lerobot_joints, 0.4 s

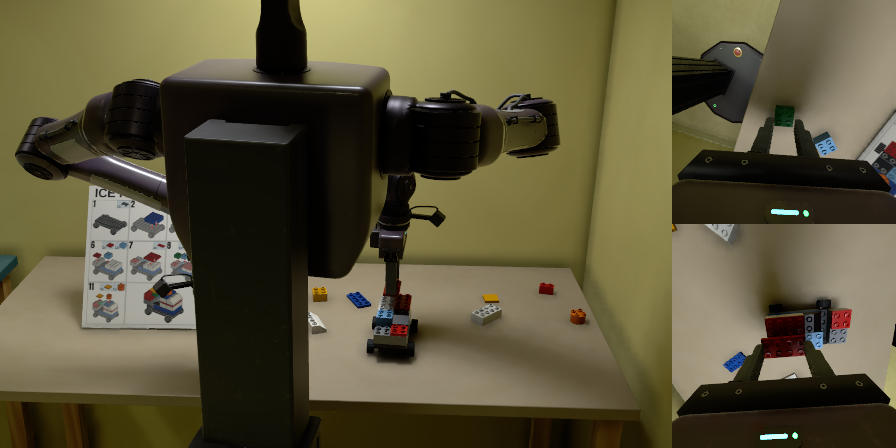R joints 81 27 -102 90 -74 -8 59, 471 -98 118, 0 -1 -100, -100 -7 0, 57. L joints 56 59 -104 129 -63 -40 90, 227 195 55, 0 0 -100, 89 46 0, 29. Torso joints 812. Base. Camera -1080 -334 852, 91 21 -36, 22 -97 0
{"right_j1.pos": 81.0, "right_j2.pos": 26.7, "right_j3.pos": -102.2, "right_j4.pos": 89.8, "right_j5.pos": -73.8, "right_j6.pos": -8.5, "right_j7.pos": 58.8, "right_grip.pos": 52, "left_j1.pos": 55.7, "left_j2.pos": 59.2, "left_j3.pos": -104.4, "left_j4.pos": 128.9, "left_j5.pos": -63.4, "left_j6.pos": -40.4, "left_j7.pos": 89.7, "left_grip.pos": 26, "t1.pos": 811.8, "forward.pos": 0.0, "left.pos": 0.0, "turn_left.pos": 0.0}

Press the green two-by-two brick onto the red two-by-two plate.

{"right_j1.pos": 79.5, "right_j2.pos": 24.4, "right_j3.pos": -102.2, "right_j4.pos": 88.4, "right_j5.pos": -73.2, "right_j6.pos": -9.4, "right_j7.pos": 59.7, "right_grip.pos": 40, "left_j1.pos": 55.5, "left_j2.pos": 59.2, "left_j3.pos": -104.5, "left_j4.pos": 128.7, "left_j5.pos": -63.0, "left_j6.pos": -40.5, "left_j7.pos": 89.3, "left_grip.pos": 26, "t1.pos": 813.1, "forward.pos": -0.1, "left.pos": 0.1, "turn_left.pos": 0.0}
